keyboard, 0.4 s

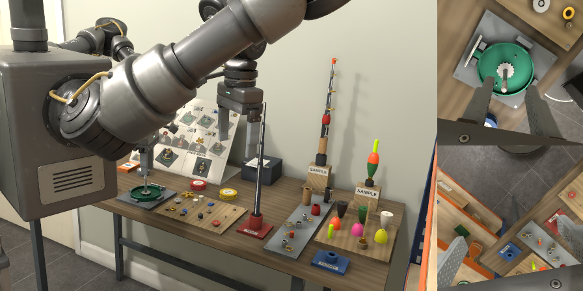R 47 248 782, 0 100 -1, -44 1 90, 110. L -207 463 1161, 1 100 -1, -18 0 -98, 39. Camera 561, 1 31 95, 100 -4 0

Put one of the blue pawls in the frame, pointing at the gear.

L> d49 f15 s37 e30 x15
